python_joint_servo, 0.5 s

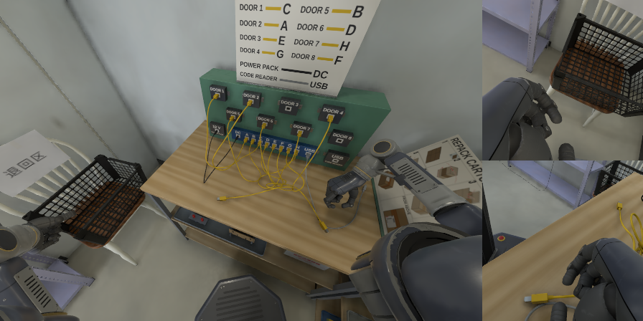R joints 85 72 -91 76 111 -104 -79, 309 -395 108, -39 5 -92, 14 99 -1, 11, tips 17 28 106, 18 65 108, 6 43 75, -10 40 66, -21 39 60. L joints 94 24 -50 120 21 -94 89, 391 470 174, 71 -22 -66, 10 -91 41, 14, tips 17 -27 107, 17 -68 108, 7 -43 74, -10 -40 66, -22 -39 59. Torso joints 608. Base. Head -9 48. Camera 110 -14 648, 66 -11 -74, -16 -99 0
right.servo_j([1.477, 1.261, -1.596, 1.319, 1.938, -1.810, -1.380])
right.gripper.move(0.011)
right.move_thumb(0.017, 0.028, 0.106)
right.move_index(0.018, 0.065, 0.108)
right.move_middle(0.006, 0.043, 0.075)
right.move_ring(-0.010, 0.040, 0.066)
right.move_little(-0.021, 0.039, 0.060)
left.servo_j([1.643, 0.422, -0.881, 2.099, 0.367, -1.646, 1.556])
left.gripper.move(0.014)
left.move_thumb(0.017, -0.027, 0.107)
left.move_index(0.017, -0.068, 0.108)
left.move_middle(0.007, -0.043, 0.074)
left.move_ring(-0.010, -0.040, 0.066)
left.move_little(-0.022, -0.039, 0.059)
torso.move(0.608)
base.move(0.000, 0.000, 0.000)
head.move(-0.164, 0.834)

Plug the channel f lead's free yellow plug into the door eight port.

right.servo_j([1.382, 1.235, -1.782, 1.278, 1.868, -1.795, -1.776])
right.move_index(0.017, 0.066, 0.107)
left.servo_j([1.645, 0.421, -0.882, 2.100, 0.367, -1.646, 1.554])
left.move_thumb(0.017, -0.026, 0.107)
left.move_ring(-0.010, -0.040, 0.065)
left.move_little(-0.021, -0.039, 0.059)
head.move(-0.167, 0.834)
